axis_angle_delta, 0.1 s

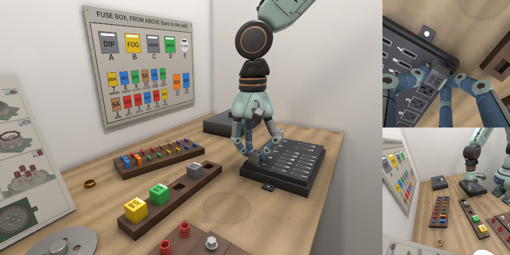R 456 195 59, -1 0 -100, 99 11 -1, 17, tips 0 -35 146, 6 4 144, -7 3 144. Base. Camera 228 626 282, 67 -67 -31, -72 -69 -4

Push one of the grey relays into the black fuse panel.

position: 0.0 0.0 -1.1; rotation: -0.25 -0.95 -0.21 0.1; gripper: 0.2; thumb: 0.0 2.0 -0.6; index: -1.0 -1.1 -0.9; middle: 0.9 -0.9 -0.7
